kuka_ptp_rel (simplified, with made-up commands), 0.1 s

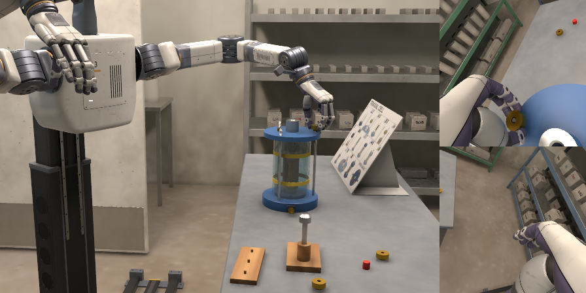R joints 118 76 -84 108 -93 88 -148, 495 -380 450, 0 0 -100, 100 0 0, 96, tips 15 -12 123, 21 106 124, 4 106 125, -13 107 122, -28 104 102. L joints 116 78 -118 97 83 -52 20, 566 455 254, -1 2 -100, -100 5 1, 22, tips 16 -26 124, 25 -63 125, 6 -64 125, -10 -43 56, -22 -41 51. Torso joints 735. Base. Camera 1386 -1022 577, -61 76 -23, 78 63 0

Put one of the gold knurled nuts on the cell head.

L: PTP_REL {A1 -2.00, A2 -0.88, A3 1.77, A4 -3.73, A5 8.72, A6 -1.27, A7 -14.61}
L: GRIP(7.5)
